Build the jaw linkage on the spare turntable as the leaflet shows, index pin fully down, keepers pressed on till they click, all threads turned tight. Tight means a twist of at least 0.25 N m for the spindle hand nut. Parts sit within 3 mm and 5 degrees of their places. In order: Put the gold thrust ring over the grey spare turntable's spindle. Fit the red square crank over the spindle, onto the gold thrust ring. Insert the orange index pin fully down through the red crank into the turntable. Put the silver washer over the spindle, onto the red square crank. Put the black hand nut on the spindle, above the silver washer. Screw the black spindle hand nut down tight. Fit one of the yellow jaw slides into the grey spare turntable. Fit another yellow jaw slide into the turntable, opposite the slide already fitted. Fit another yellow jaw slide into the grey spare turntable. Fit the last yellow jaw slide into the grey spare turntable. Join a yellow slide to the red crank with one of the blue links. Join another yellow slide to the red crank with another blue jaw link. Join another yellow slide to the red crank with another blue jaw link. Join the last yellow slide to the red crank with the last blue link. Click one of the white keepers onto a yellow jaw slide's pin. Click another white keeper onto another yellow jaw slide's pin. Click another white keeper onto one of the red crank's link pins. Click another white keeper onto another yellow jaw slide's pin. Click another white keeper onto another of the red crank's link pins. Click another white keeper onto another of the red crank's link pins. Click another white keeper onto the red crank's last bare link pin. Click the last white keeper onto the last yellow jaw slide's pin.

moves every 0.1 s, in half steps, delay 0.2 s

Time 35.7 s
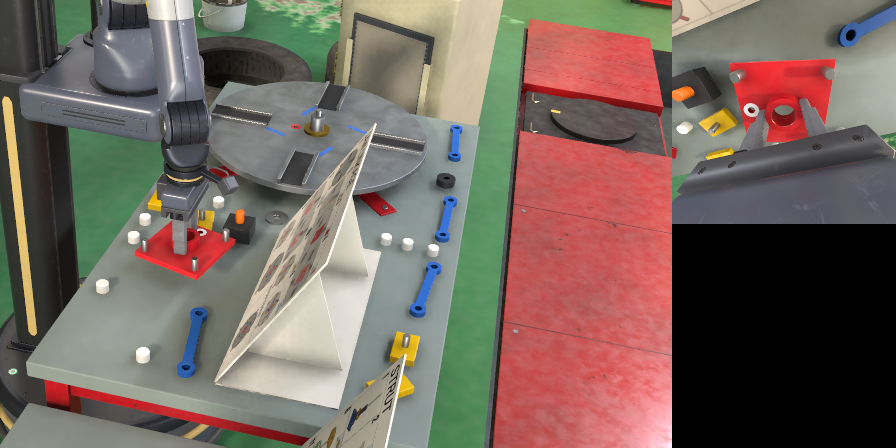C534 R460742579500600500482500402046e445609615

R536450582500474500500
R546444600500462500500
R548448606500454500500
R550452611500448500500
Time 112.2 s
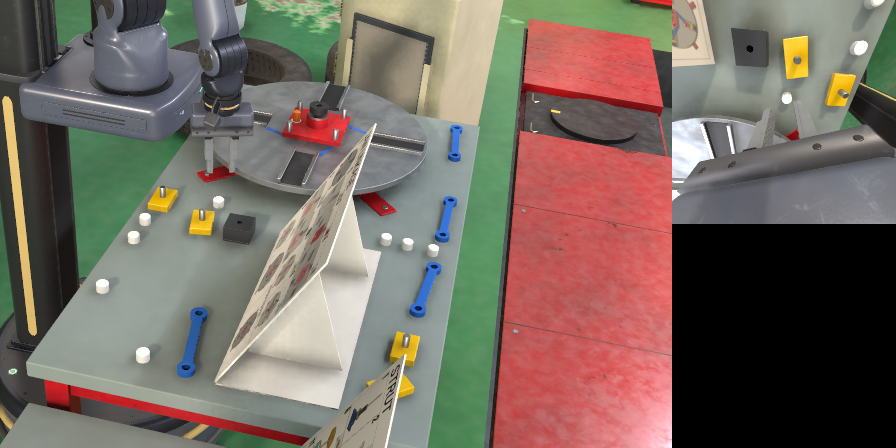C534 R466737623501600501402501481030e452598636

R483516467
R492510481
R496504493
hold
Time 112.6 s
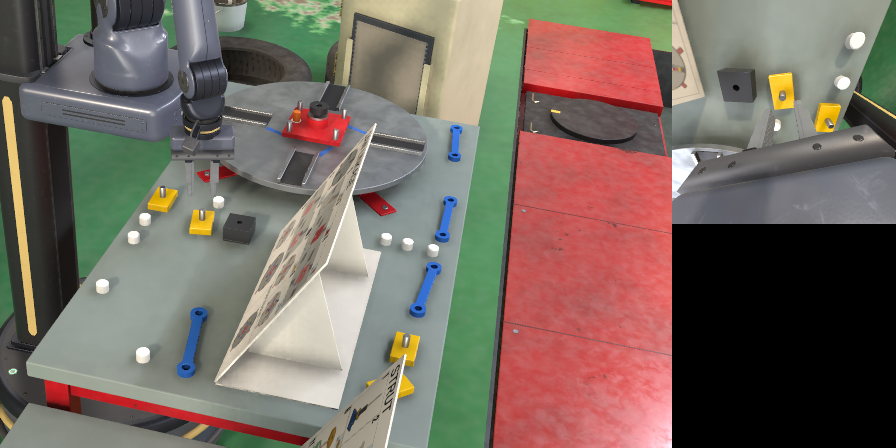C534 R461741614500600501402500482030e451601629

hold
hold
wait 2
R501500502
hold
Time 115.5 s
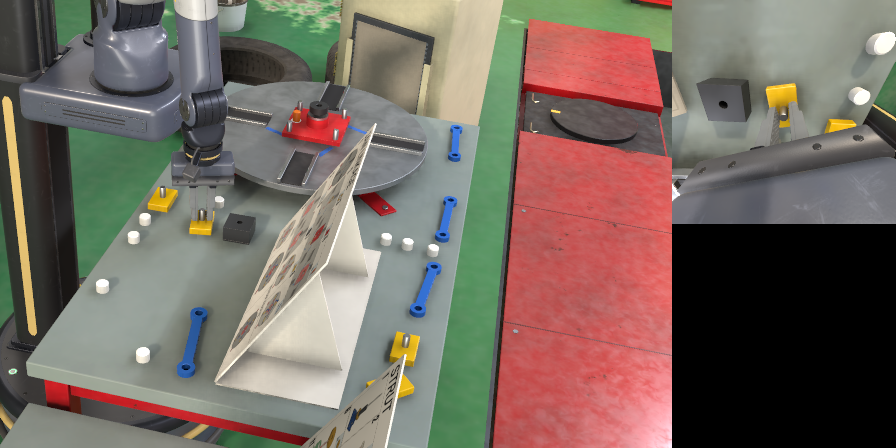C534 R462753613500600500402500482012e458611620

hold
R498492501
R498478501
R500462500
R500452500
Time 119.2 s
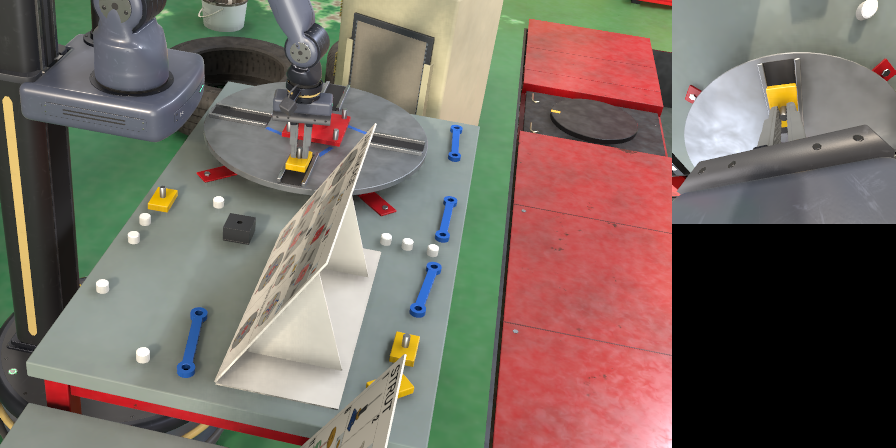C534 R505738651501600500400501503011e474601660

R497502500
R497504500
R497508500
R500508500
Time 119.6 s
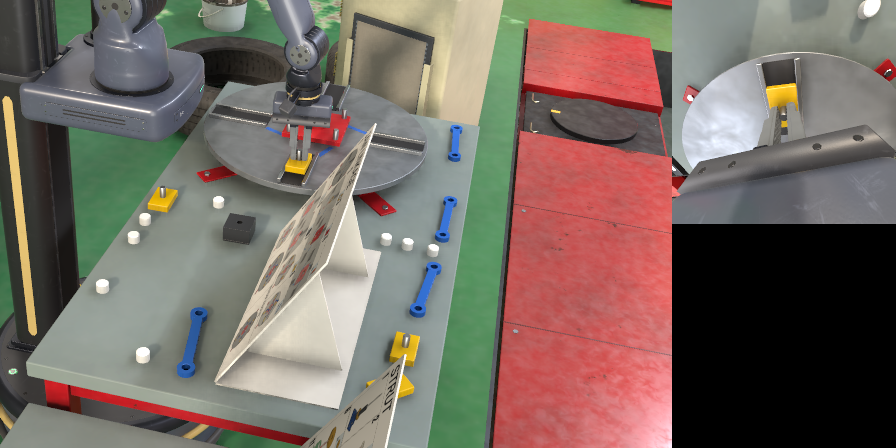C534 R505739651501600500400501503011e475602659

hold
R499500498500500500510
hold
R497500500
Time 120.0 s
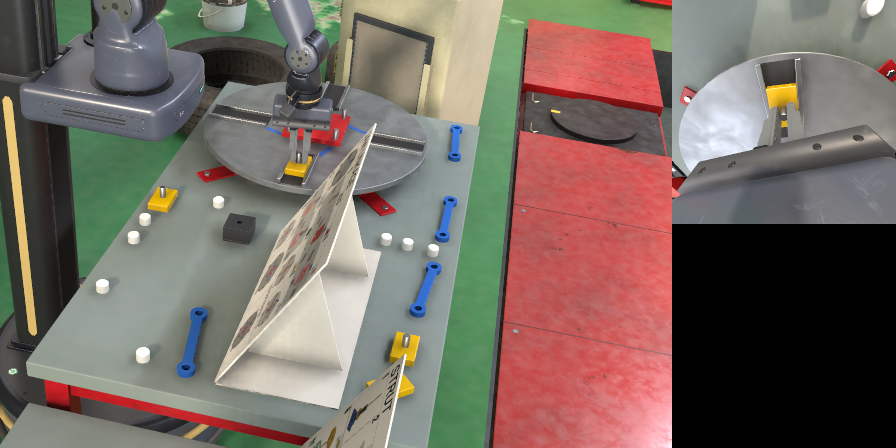C534 R505740651501600500400501503017e476603659

hold
hold
hold
R500488500
R499476498500500500509
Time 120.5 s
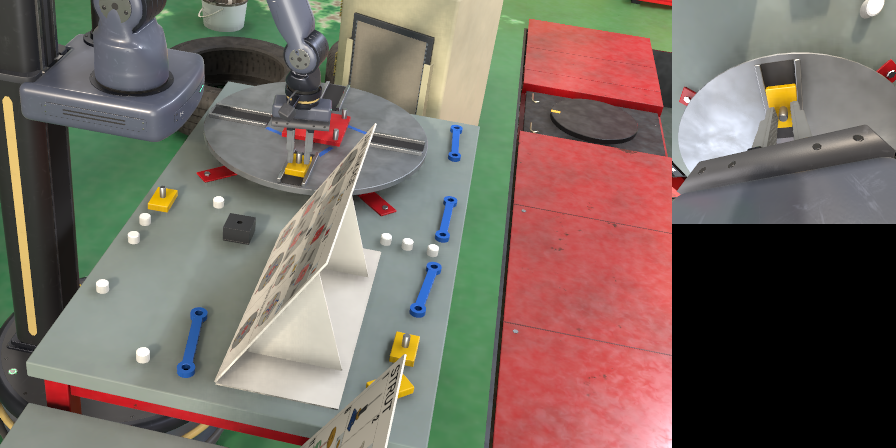C534 R505740651501600500400501503021e476603659

R492468496
R479464494
R452474483503506500500
R423488470506512501500
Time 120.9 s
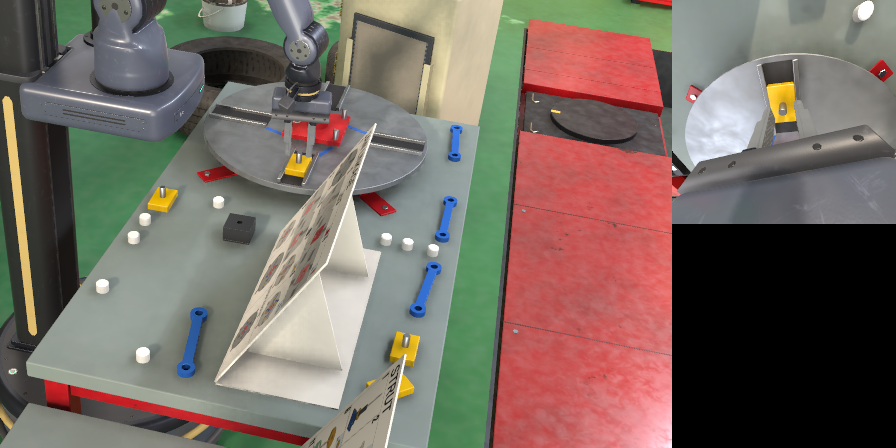C534 R502733650501600501400501503030e470599660

R405500457507516499500
R399508446509520498500
R400512432512524498500
R410514422513526500500
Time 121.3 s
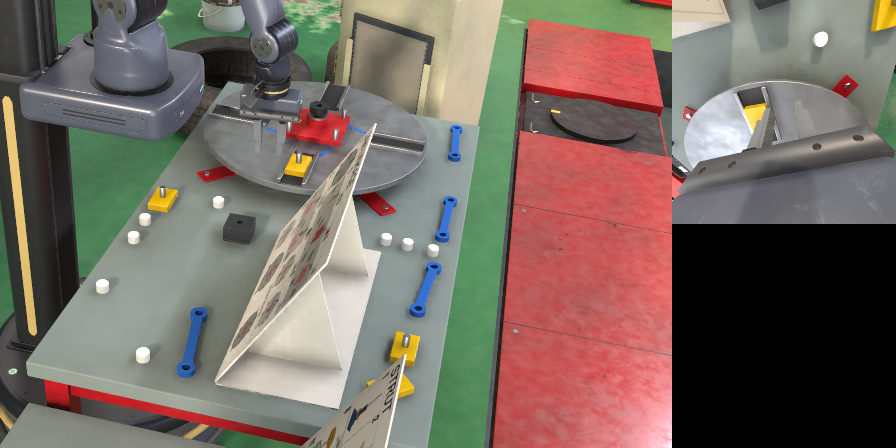C534 R485734642502600506401501515030e461595651

R417516415512526498500
R423518419512526498500
R417512444510524497500
R410508476509520498500
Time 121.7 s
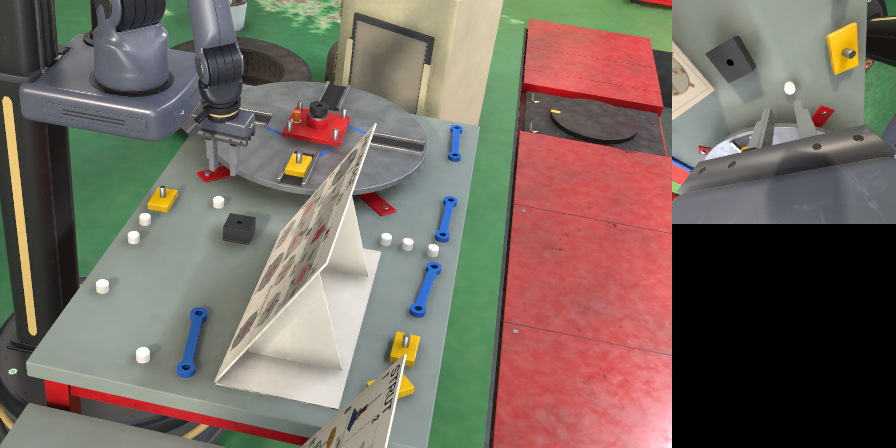C534 R466737625506599515406501533030e450598634

R407504507507518499500
R409506525506516498500
R428508529504510499500
R449512524503506500500
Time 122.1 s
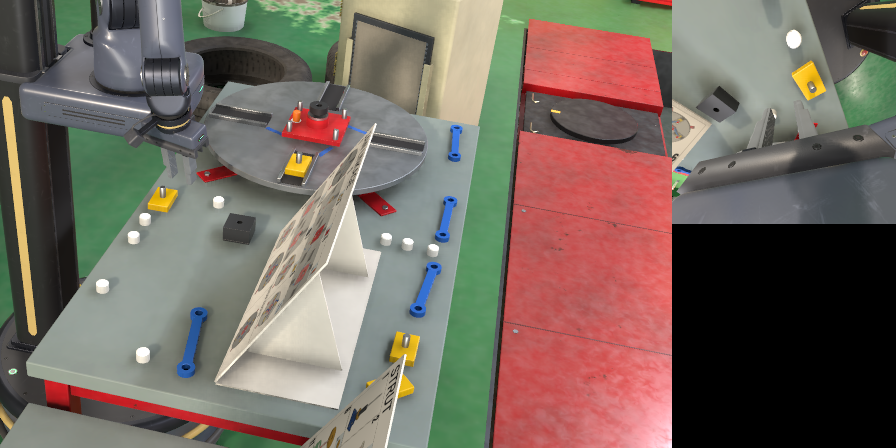C534 R447738624511597520411501546030e436598626

R473516514
R488516507
R495508504
hold
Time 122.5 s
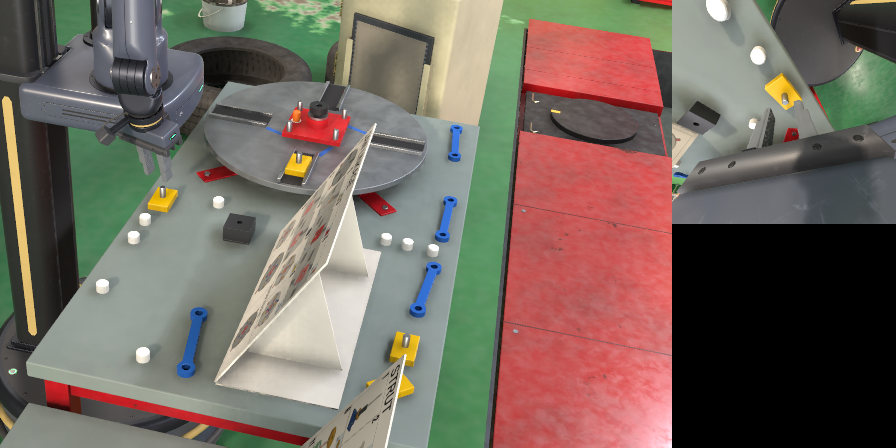C534 R440741628512597521413501549030e432601622

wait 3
R500500500
hold
hold
R501508502
R504520505
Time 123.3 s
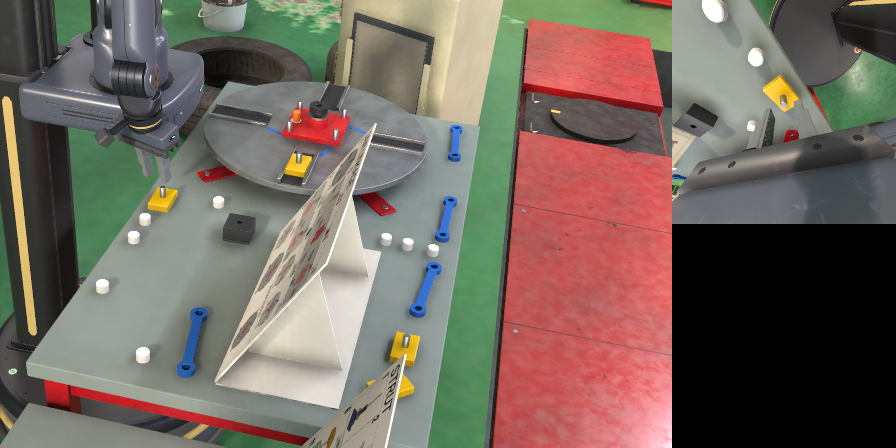C534 R440741628512597521413500549030e432601621

R506532508
R508540509
R505538509501500502500
R504532507
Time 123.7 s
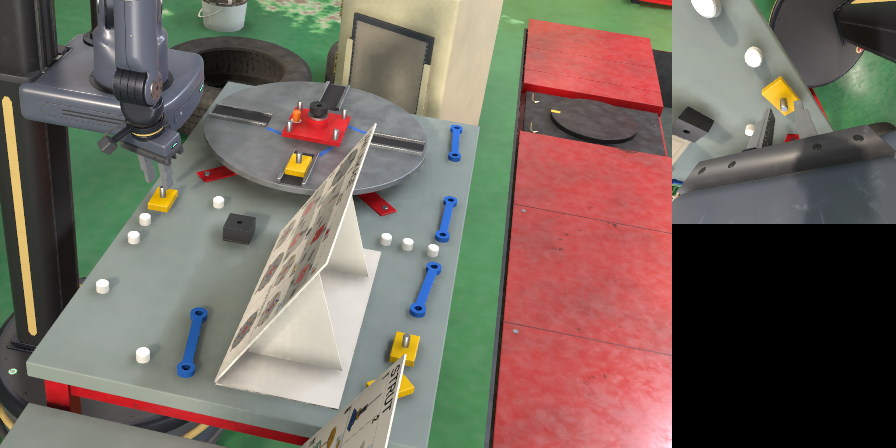C534 R441748629512597521413500549030e435607614

R502522506
R500512503
R498506501
R500502500
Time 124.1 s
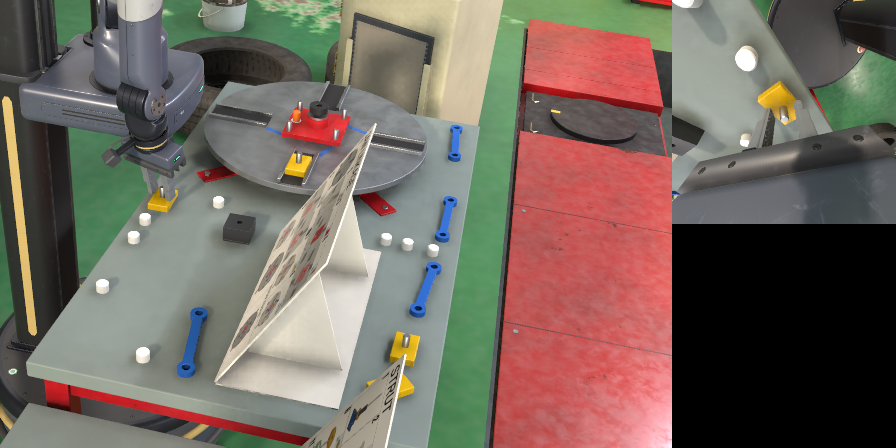C534 R442753630512597522413500549031e437613609

hold
hold
R500500500498500501470
hold
hold
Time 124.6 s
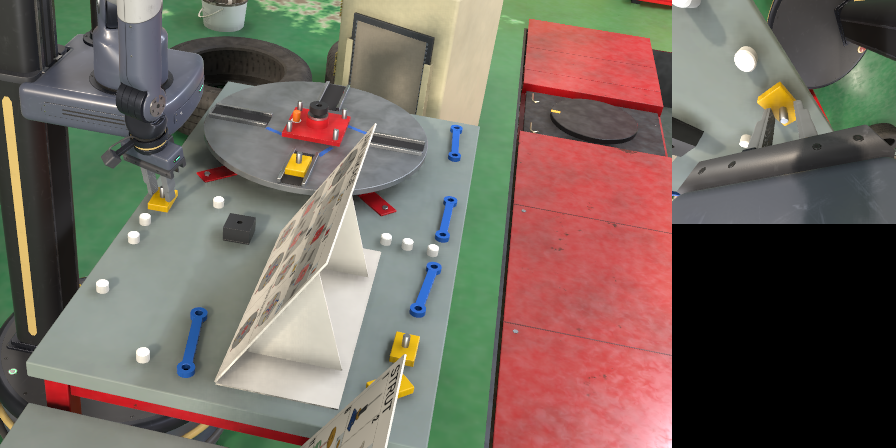C534 R442753630512597521413500549030e437613609

hold
hold
hold
R500498500
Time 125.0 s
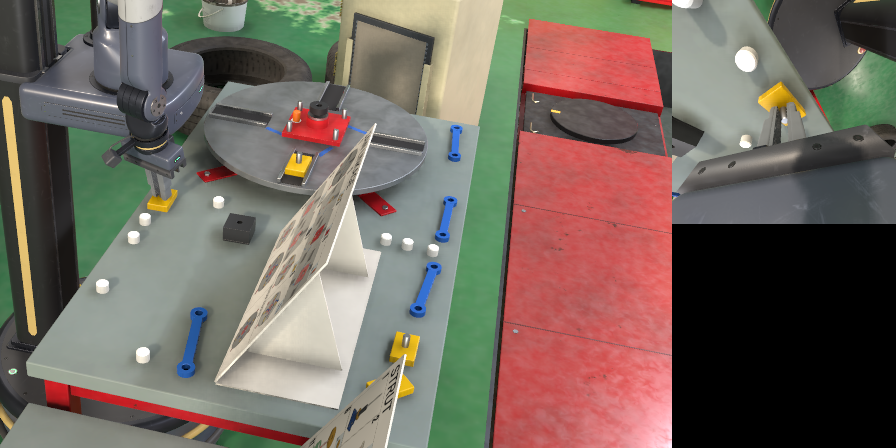C534 R442753630511597521413500549012e437613610

R499486498
R497472497
R496458493
R495452491502500499500
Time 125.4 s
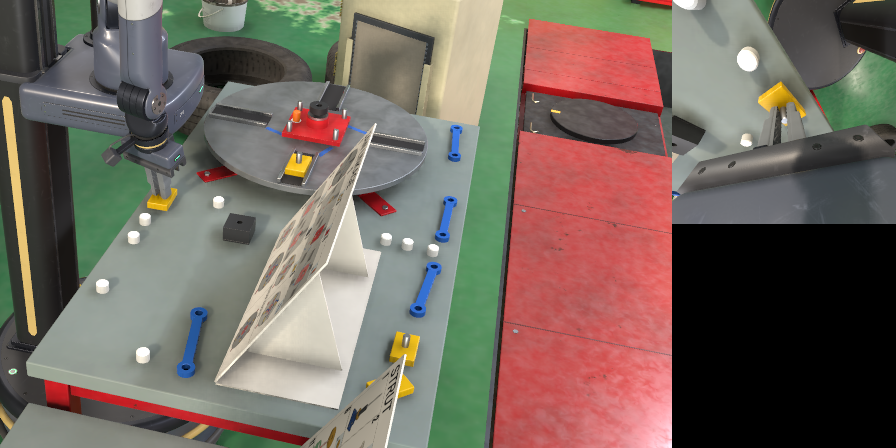C534 R441751630511597521413500549011e436610612

R496460493
R496474495
R499488498
hold
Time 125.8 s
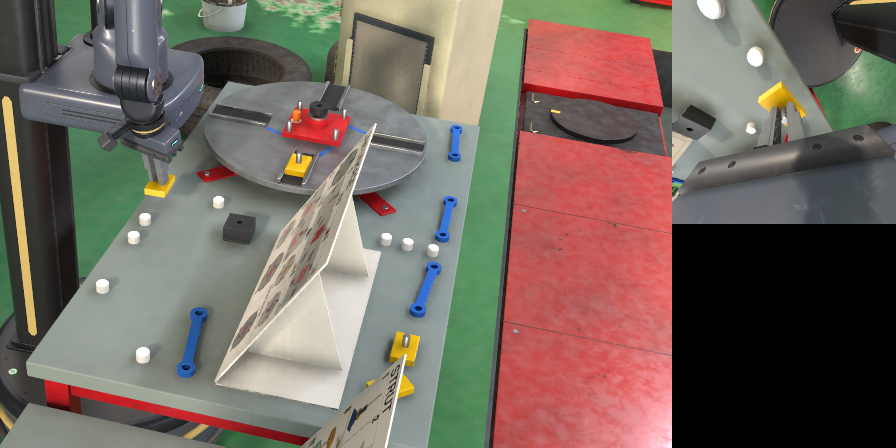C534 R440743628511597521413500549011e433602620

hold
R513488500
R528476500
R556460505
R580446515499502498500
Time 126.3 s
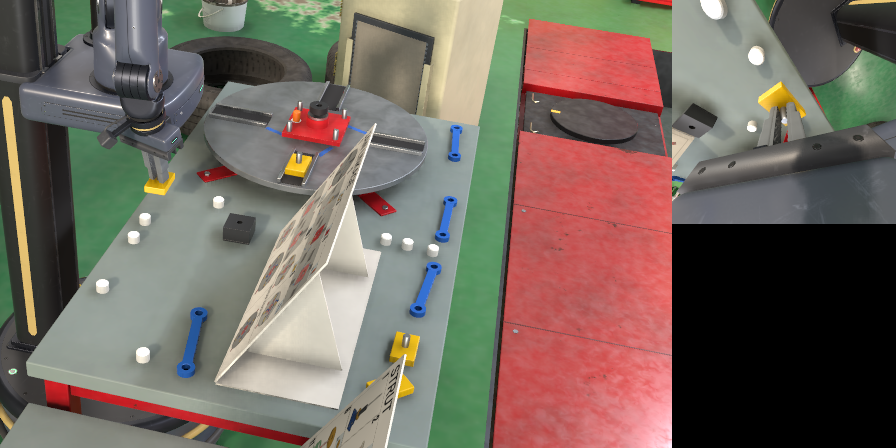C534 R442741628511597522413499549011e435600623

R597440526
R607438539
R609444547
R608450556
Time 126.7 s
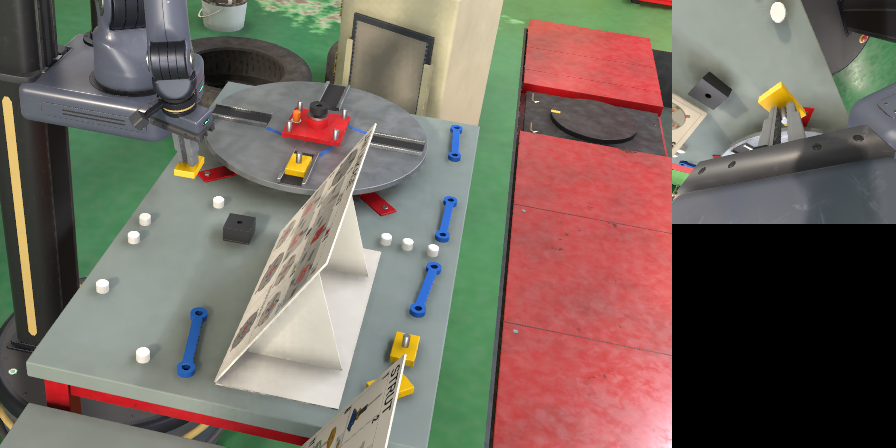C534 R460730632511597520413499549011e442591642

R607458567502502499500
R602466577
R596474585
R592482593
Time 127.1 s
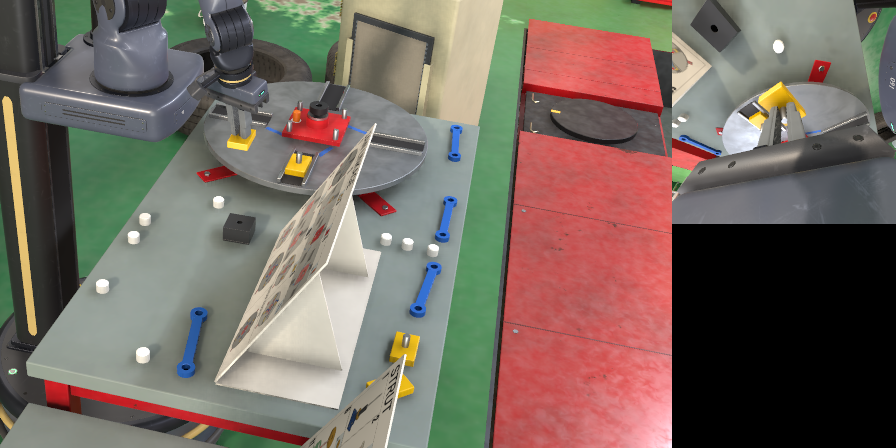C534 R483720645511597520413499550011e447588657

R586490601502502499500
R577496605
R566500611
R557504616
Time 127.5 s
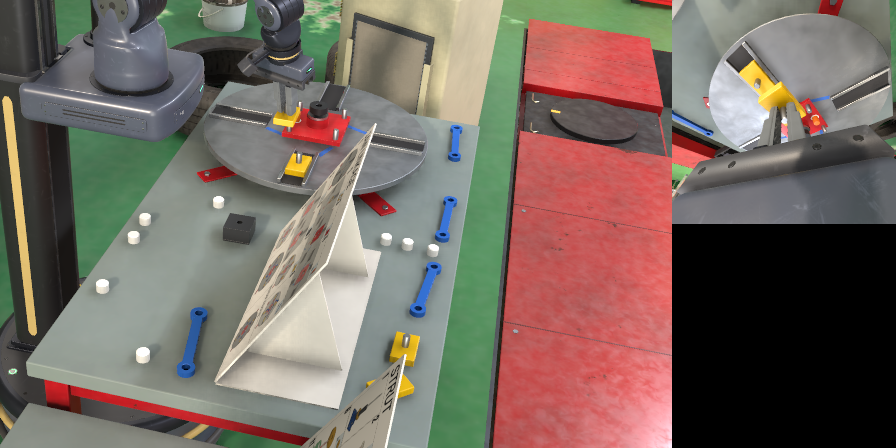C534 R503718668511597520414499550011e454589667

R546506622502502499500
R536510626
R523514629
R513520626
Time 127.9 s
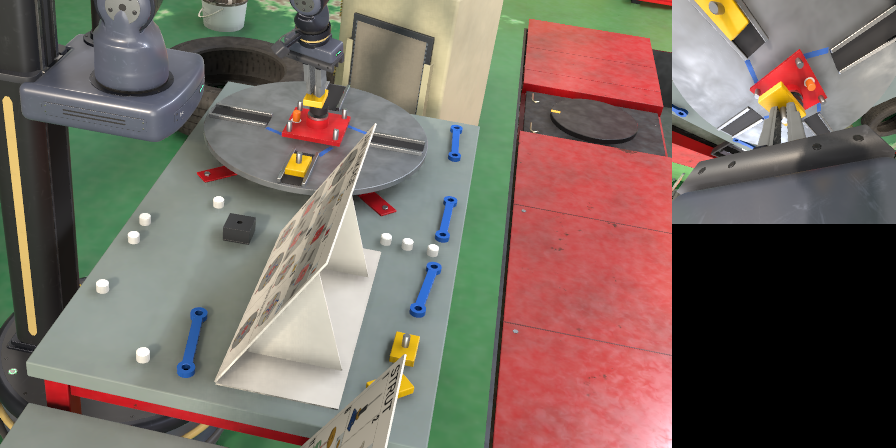C534 R513719690511597519414499551011e462592679

R511528626
R512536622
R519542601502502499500
R522544580
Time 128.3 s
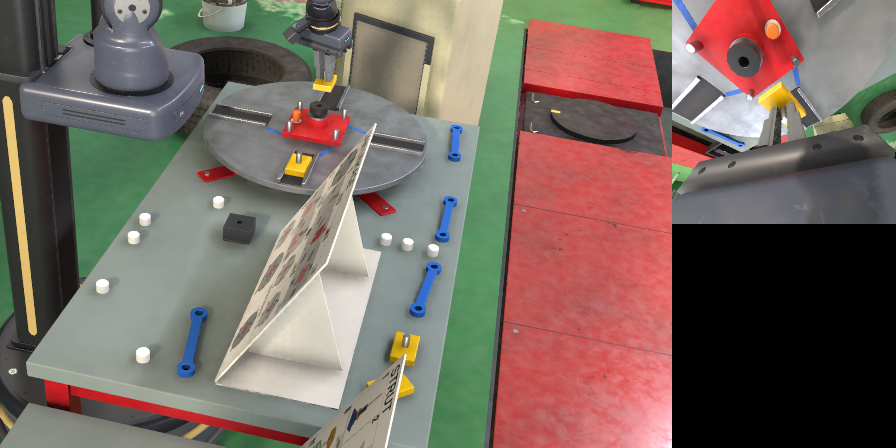C534 R517725717511598519414500551011e468598693

R522538552
R520530533
R511522514
R504516502
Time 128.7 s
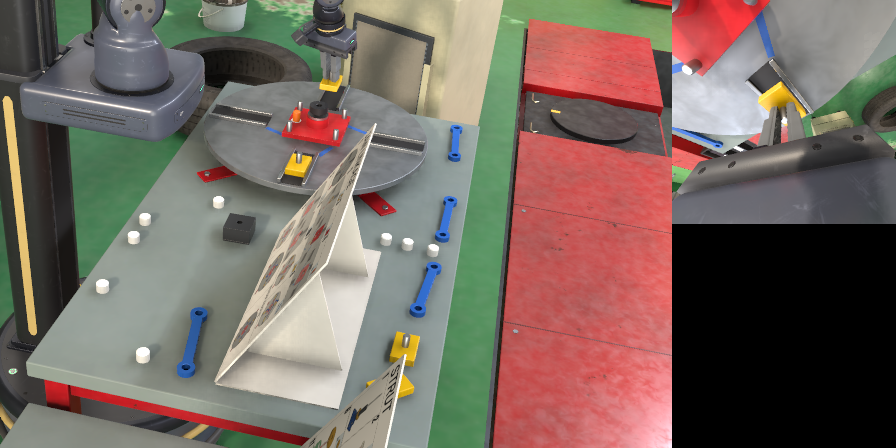C534 R521734733511597519415500552011e475606703

hold
R499500498
hold
hold
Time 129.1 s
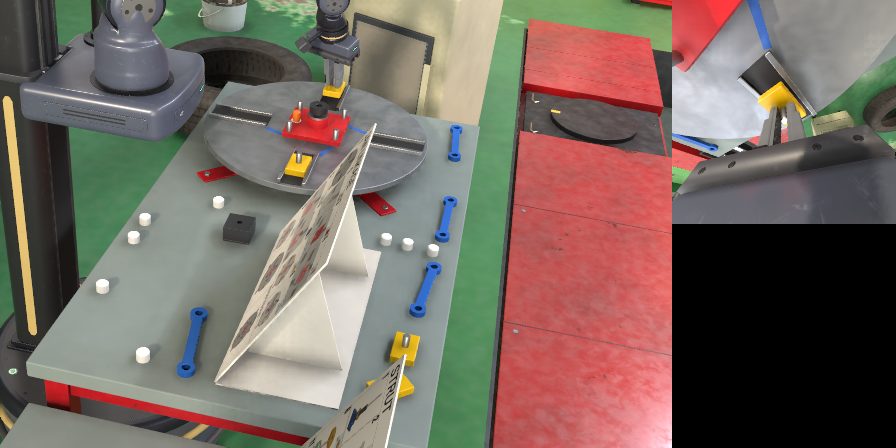C534 R522737734512597520415500552011e477608704

R499496498
hold
hold
R499494496
hold
R497496497
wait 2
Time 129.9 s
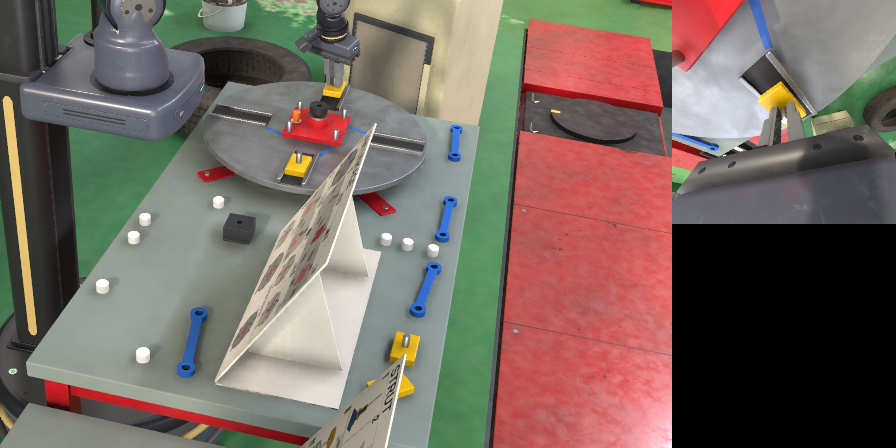C534 R522737734512597520415500552011e477607703

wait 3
R497500500
R497504500501498502500
R497506500
R497506497
R497506497
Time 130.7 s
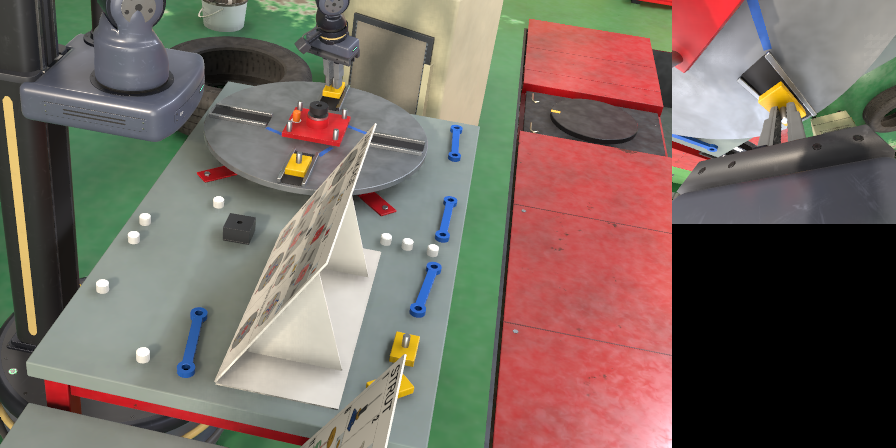C534 R522738734511597520414499551011e478608704

R499506498
R497504500
R497502500
R499502498500500500510
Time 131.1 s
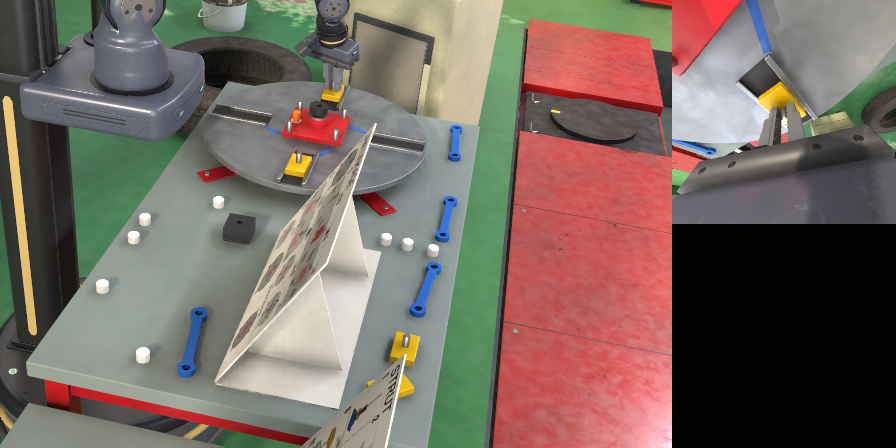C534 R522740734511597520414499551011e479610704

hold
hold
hold
hold
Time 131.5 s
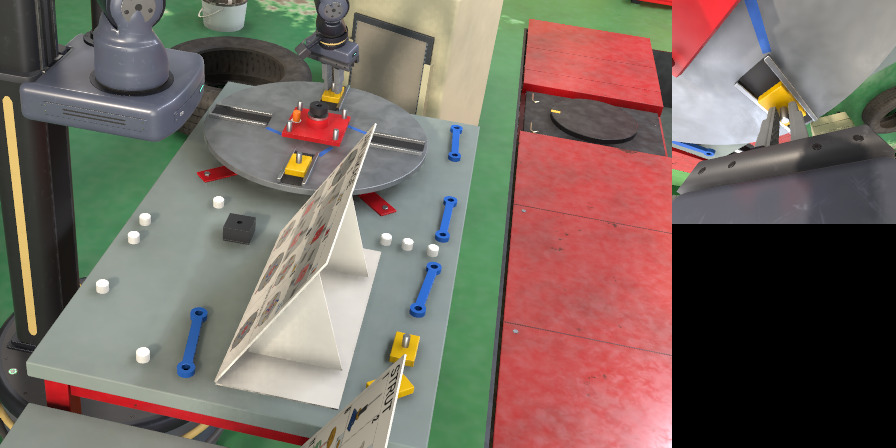C534 R522740734511597520414499551021e479610704

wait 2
R497488497
R497478497
R498462494
R500452487
R499444462
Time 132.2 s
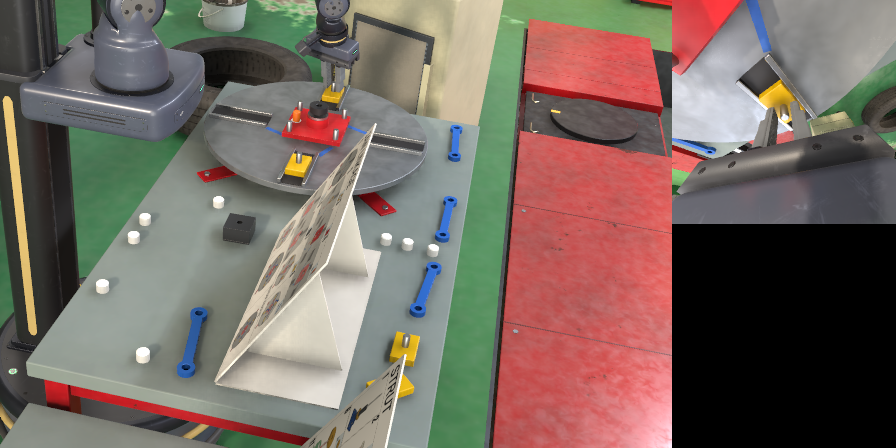C534 R522737734511597520414499551021e476607703

R499446433
R502456408
R502468392
R501480385
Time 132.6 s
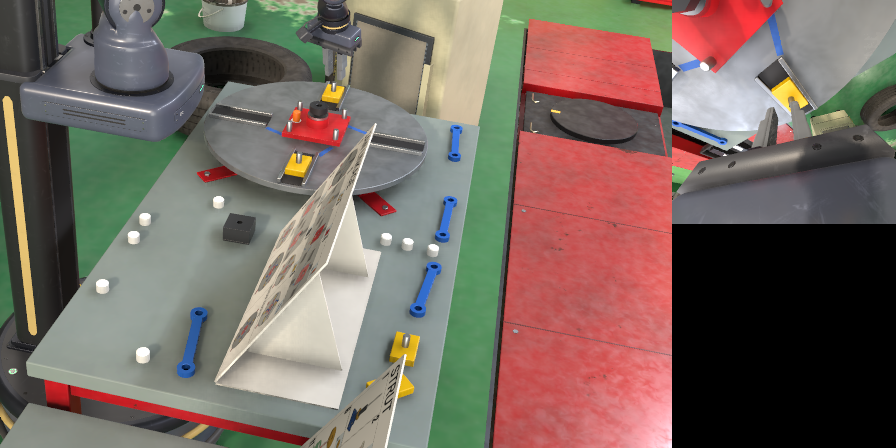C534 R522726724511597520414499551021e470599693

R500490386
R499496398
R502494411
R501496432
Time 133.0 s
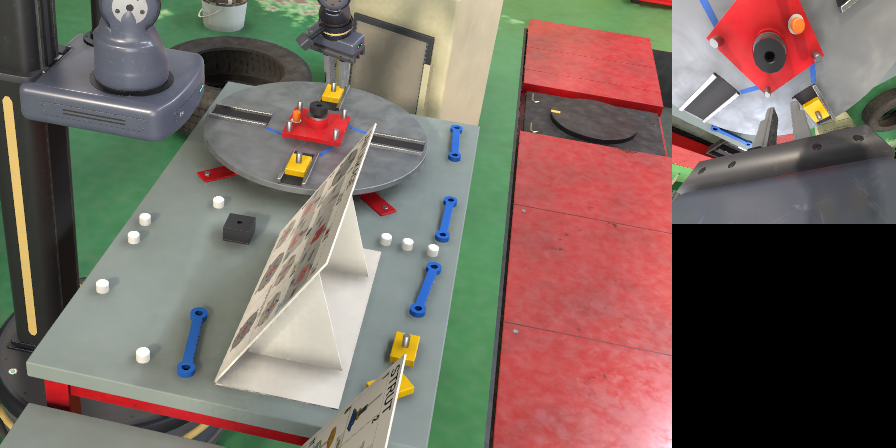C534 R522722697511597521414498551021e469596681

R499498449
R499502470
R499506483
hold
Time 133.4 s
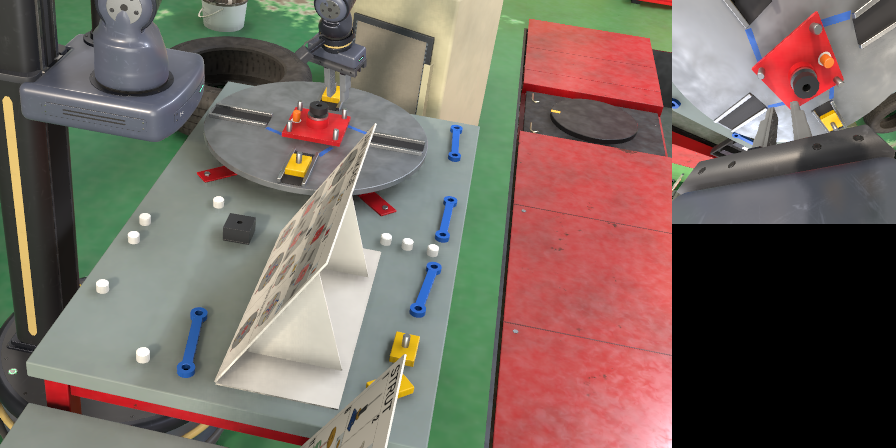C534 R523722686511597521414499551021e469596675

hold
R499498498
hold
B500499500
